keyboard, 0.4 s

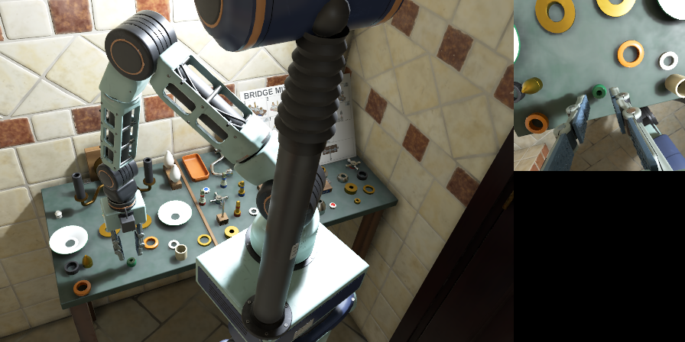R -246 985 754, 0 100 0, 91 0 42, 34. Base. Camera 1049, 6 67 74, 100 -9 0

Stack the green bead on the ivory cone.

> f33
